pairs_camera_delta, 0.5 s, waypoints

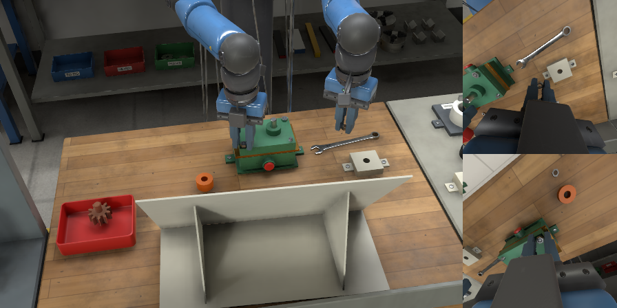R 26 -28 1104, 4 72 70, -97 -14 21, 20. L 245 -64 1100, 4 72 70, 87 32 -38, 12. Base. Camera 839, -4 -72 -70

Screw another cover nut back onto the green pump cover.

R: position x=+0 y=+0 z=+1 rotation rx=-2.7 ry=-47.4 rz=-46.1 | L: grip=-12 | base forward=+0 left=+0 turn_left=+0.0
